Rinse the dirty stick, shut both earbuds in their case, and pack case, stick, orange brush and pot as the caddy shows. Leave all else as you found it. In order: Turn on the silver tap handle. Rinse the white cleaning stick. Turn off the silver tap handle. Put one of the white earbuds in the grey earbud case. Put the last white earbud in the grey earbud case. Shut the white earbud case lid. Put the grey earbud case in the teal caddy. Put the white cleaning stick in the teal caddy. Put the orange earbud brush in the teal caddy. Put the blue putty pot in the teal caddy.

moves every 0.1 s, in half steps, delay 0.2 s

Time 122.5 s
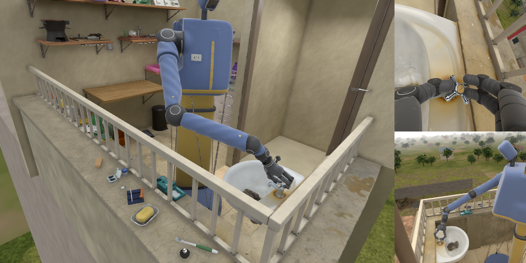C526 R637706521563577502548464420017t500477659i515515660m485518662e480620551

R501496501500534500500e485528519
R501496501500534500500
R501496501500534500500
R501496501500532497500m500496498
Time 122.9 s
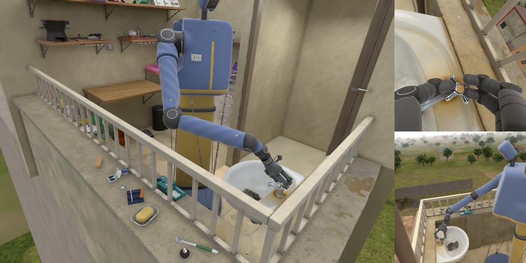C526 R637706520562578487527464411018t500476660i515515660m485519662e477626555

R501496501500532497500
R500496500500534500500t500503498e506520520
R501496501500534500500
R501498501500532500500
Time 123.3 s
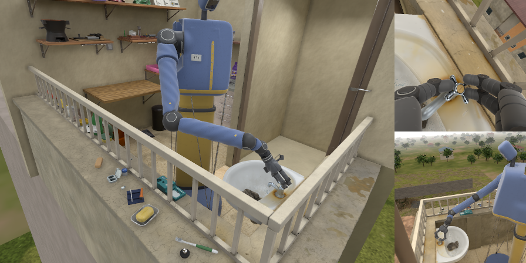C526 R637706519558577473505464407018t500476660i515515660m485518662e476632560

R501496501500530500500
R500496503500524500500
R500496503499516499500
R500496503499508499500
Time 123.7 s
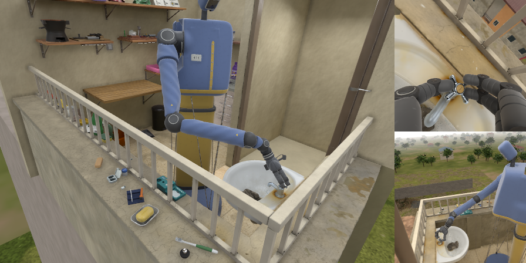C526 R637706519551578462486464408018t500476659i515515660m485518662e479636564

hold
hold
hold
hold
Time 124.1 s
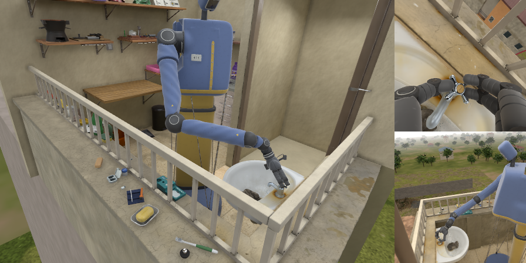C526 R637706519550577460483464408018t500476659i515515660m485519662e479636565

hold
hold
hold
hold
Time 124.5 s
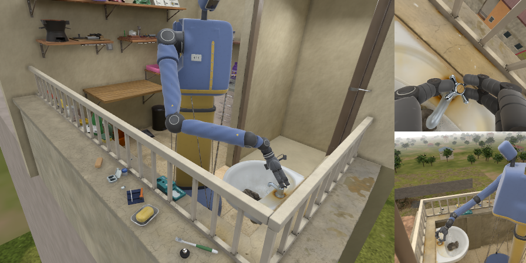C526 R637706519550577460483464408018t500476659i515515660m485519662e479636565

hold
hold
hold
hold
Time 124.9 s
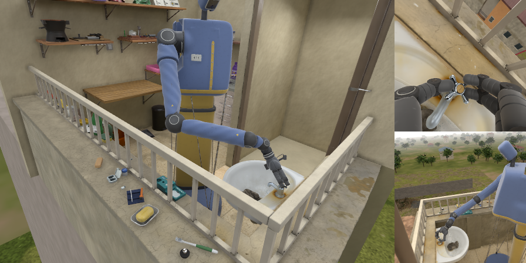C526 R637706519550577460483464408018t500476659i515515660m485519662e479636565

hold
hold
hold
hold
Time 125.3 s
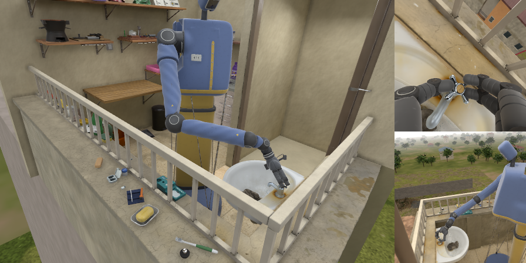C526 R637706519550577460483464408018t500476659i515515660m485519662e479636565

hold
hold
hold
hold
